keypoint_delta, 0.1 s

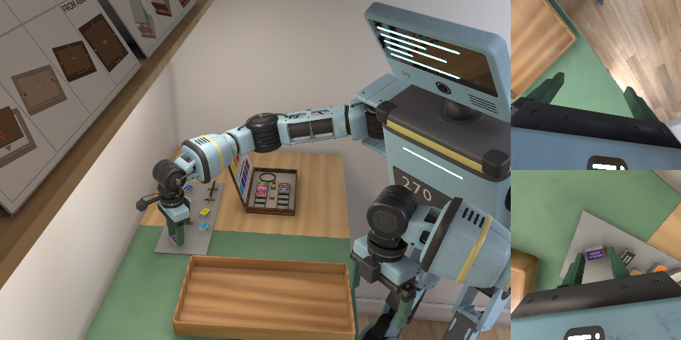R -222 919 1166, 1 100 2, -56 -1 83, 42. L 234 705 701, 0 100 0, 56 0 -83, 110. Base. Camera 949, 0 51 86, 100 -1 0

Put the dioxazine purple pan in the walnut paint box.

R500504500500499499500499499 L500500500 B500500500
